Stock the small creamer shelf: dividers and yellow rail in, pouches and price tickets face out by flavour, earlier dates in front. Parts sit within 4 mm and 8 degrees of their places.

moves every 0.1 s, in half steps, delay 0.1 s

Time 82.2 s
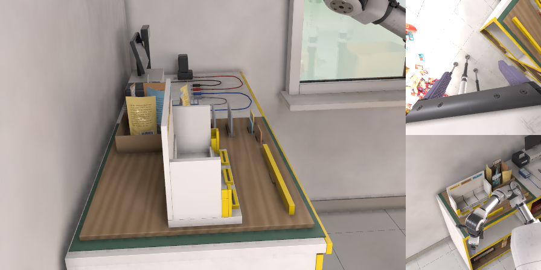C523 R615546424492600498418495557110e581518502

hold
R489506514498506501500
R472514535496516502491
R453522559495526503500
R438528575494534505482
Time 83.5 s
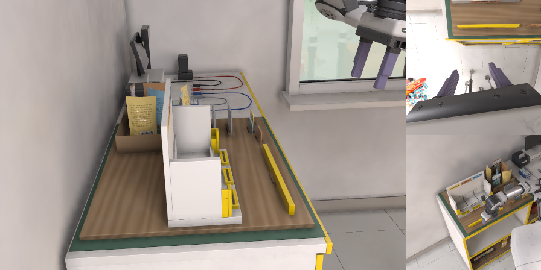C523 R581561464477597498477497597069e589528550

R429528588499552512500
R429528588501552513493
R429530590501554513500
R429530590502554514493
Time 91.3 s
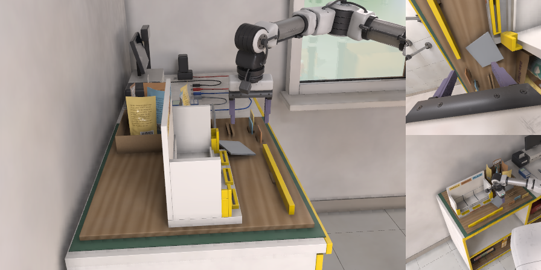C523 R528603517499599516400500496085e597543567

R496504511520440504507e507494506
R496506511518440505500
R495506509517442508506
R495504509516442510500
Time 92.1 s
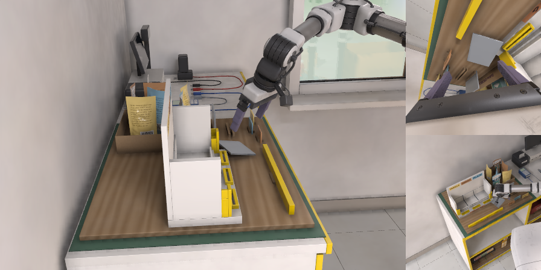C523 R526605521466590527439500421110e604539573

R495504503508440518500
R496506500507442519500
R496506500504442518500
R495506498502440519500e563530541
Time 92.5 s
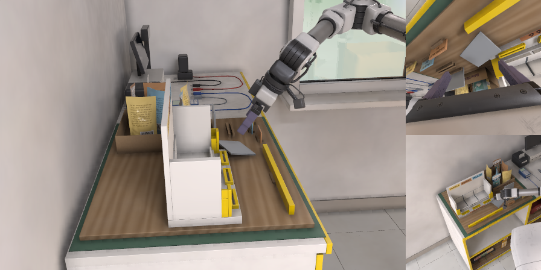C523 R525606521444582510483500401109e617541582

R497506497500440520500
R498508496498440519500
R498506496497442517500
R498506496496452515500
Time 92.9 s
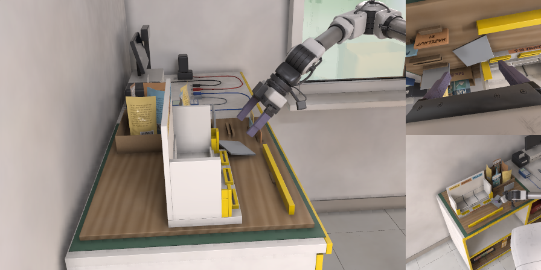C523 R524607520435574482526500403109e630547589

R500506496496464511500
R501502497496480506500
R500500500499494503500
hold
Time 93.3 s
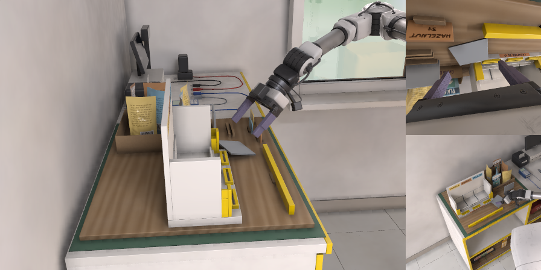C523 R524608520435569470542500409109e634548591

hold
R492520497500500500500
R487540495
R484548494
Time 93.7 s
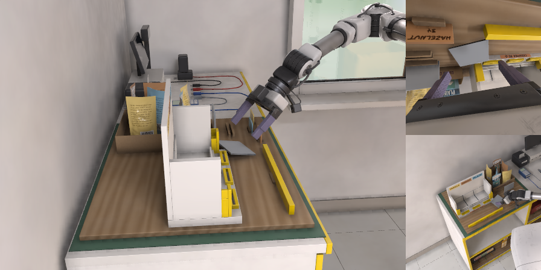C523 R523610520435570470541500409109e633549591

R486540493
R487532495
R489528494
R491526495
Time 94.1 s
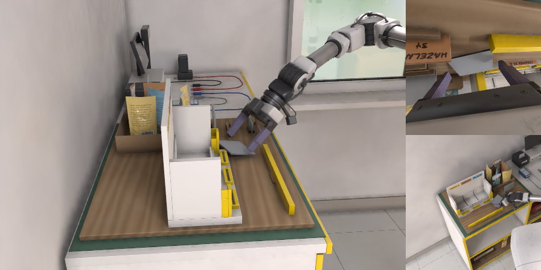C523 R520618518435569470541500409109e629555590

R492522497
R495514498
hold
hold
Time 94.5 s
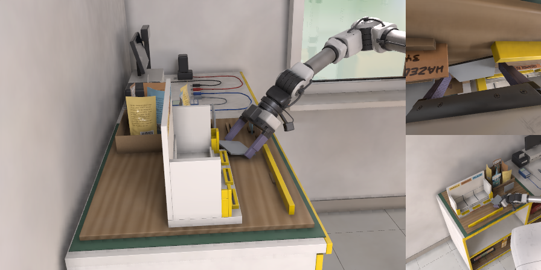C523 R519622518435569470541500409109e627559589

R500500500500500500475
hold
hold
hold
hold
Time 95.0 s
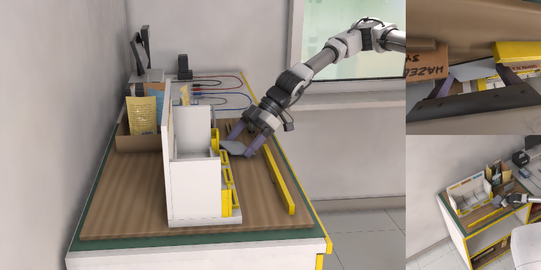C523 R519622518435569470541500409096e627559589

hold
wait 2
R500480500
R501460502502502499500
R503456507503516492500
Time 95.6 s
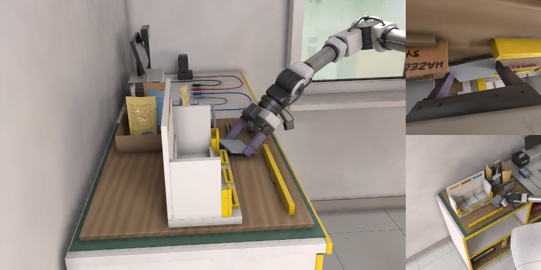C523 R519620518434570470541500409095e627558589

R506466513506534484500
R511474519507548477500
R514478525505554473500
R516480526502556471500
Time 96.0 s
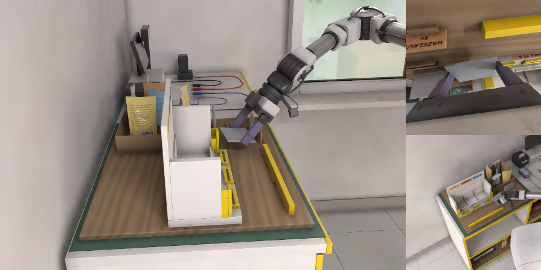C523 R521612522440580493512500401095e622548586

R516482526501556469500
R515482524497556470500
R516484521495556471500
R516486521492556473500
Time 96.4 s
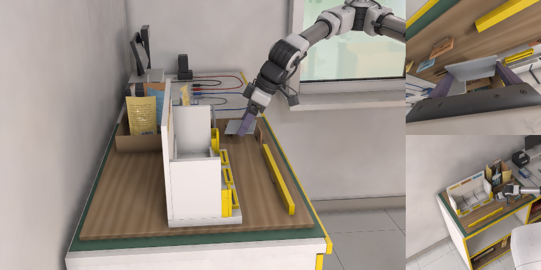C523 R524609526457590510476500403095e616542582

R514486520490554474500
R514488520486554474500
R513488518482556475500
R512488516481556478500
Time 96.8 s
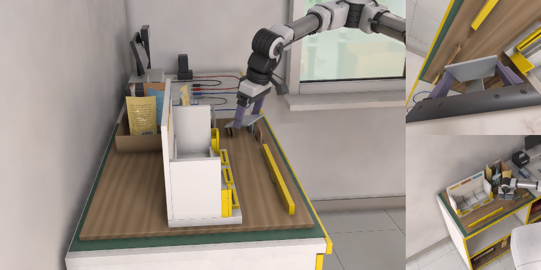C523 R527607530481597514440500420095e610539577

R510488517480556481500
R508488516476554482500
R505490515475554485500
R503492516474556488500
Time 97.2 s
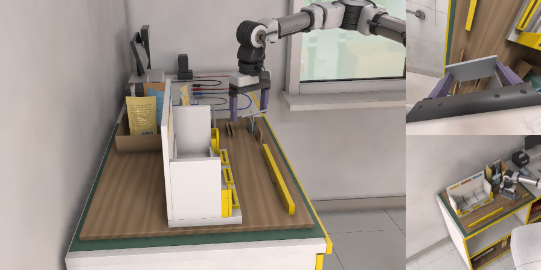C523 R529604534500600500411500454095e609541577

R500492515473556490500
R499494516471556494500
R494494516472554497500
R492496517471554500500
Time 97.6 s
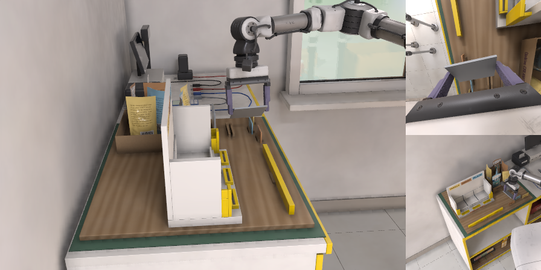C523 R529603537503598482401500488095e611544580

R489496514470556503500
R487500515471556505500
R483500517471556509500
R482500517472554511500
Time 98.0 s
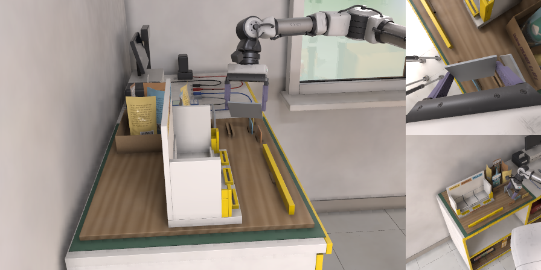C523 R526602540487591461406500533095e622552586

R481502520474554514500
R478504519476556515500
R476506520478556519500
R476508520479556521500
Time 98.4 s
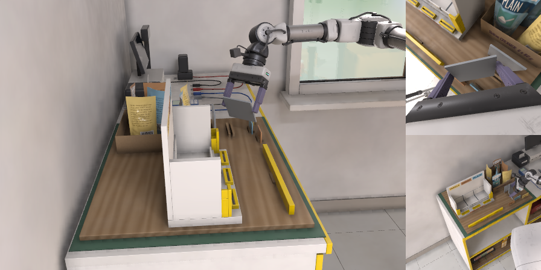C523 R522602544464582456423501564095e630556590

R477510522480556524500
R475510523483556525500e550508512
R476512524488554526500
R477512522489550525500e525498506
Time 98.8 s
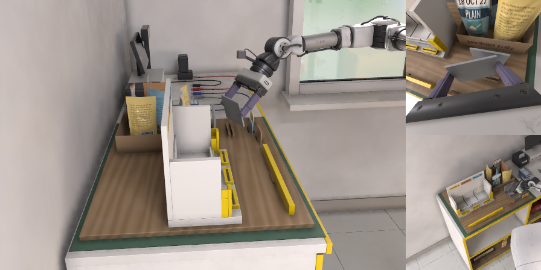C523 R516605549432566469458500591095e643559594

R482512517491546524500e517528503
R486514513494542520500
R488516512496536520500
R490506511498526514500
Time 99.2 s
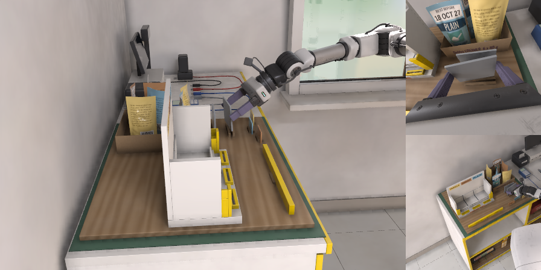C523 R513608552418555486484501599095e645565594

R496504506499514507500
R499500503501504502500
hold
hold
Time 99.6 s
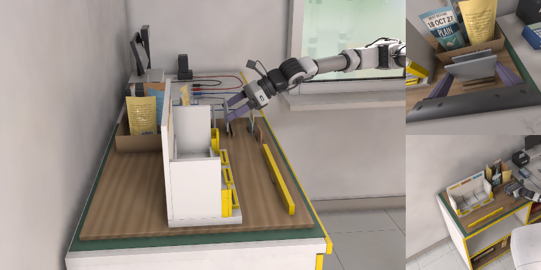C523 R513608553414551493492501600095e646577593

R506500499
R512502501
R514504502
R514504502
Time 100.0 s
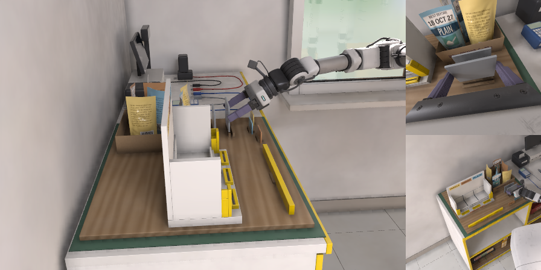C523 R514609553414551493492501600095e647577594

R509502500502500499500
hold
hold
hold
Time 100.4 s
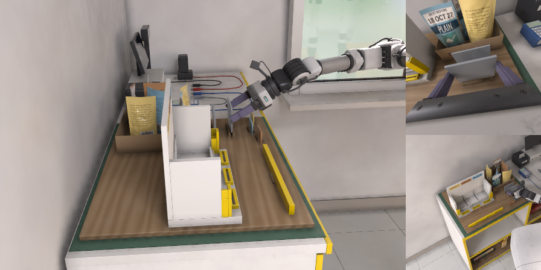C523 R516609553414551493492500600095e649577594

R501500502
hold
R501502502
R500504500
R500506500
R500506500
